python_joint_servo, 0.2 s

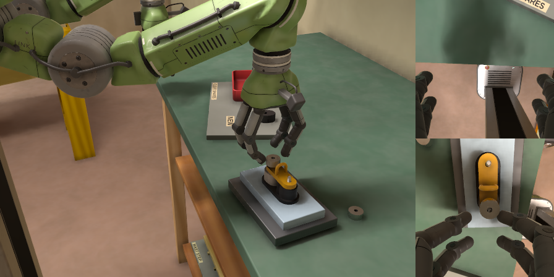R joints 19 -22 81 54 120 148 -85, 452 -328 89, 0 0 -100, -100 -9 0, 31, tips 18 -24 147, 18 23 147, -18 23 146, -18 -23 146. L joints -9 -53 87 82 114 155 -148, 356 156 96, 0 0 -100, 0 -100 0, 126, tips 18 74 147, 18 -74 147, -18 -74 147, -18 74 147. Torso joints 842. Base. Camera 168 -927 491, 24 83 -50, 95 -30 -3
right.servo_j([0.340, -0.391, 1.406, 0.951, 2.098, 2.576, -1.476])
right.gripper.move(0.031)
right.move_thumb(0.018, -0.024, 0.147)
right.move_index(0.018, 0.023, 0.147)
right.move_middle(-0.018, 0.023, 0.146)
right.move_ring(-0.018, -0.023, 0.146)
left.servo_j([-0.153, -0.932, 1.514, 1.435, 1.983, 2.712, -2.576])
left.gripper.move(0.126)
left.move_thumb(0.018, 0.074, 0.147)
left.move_index(0.018, -0.074, 0.147)
left.move_middle(-0.018, -0.074, 0.147)
left.move_ring(-0.018, 0.074, 0.147)
torso.move(0.842)
base.move(0.000, 0.000, 0.000)

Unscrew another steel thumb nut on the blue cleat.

right.servo_j([0.394, -0.352, 1.393, 0.919, 2.113, 2.560, -1.516])
right.gripper.move(0.030)
right.move_thumb(0.018, -0.023, 0.147)
right.move_index(0.018, 0.023, 0.146)
right.move_middle(-0.018, 0.024, 0.146)
left.servo_j([-0.153, -0.934, 1.514, 1.438, 1.983, 2.712, -2.576])
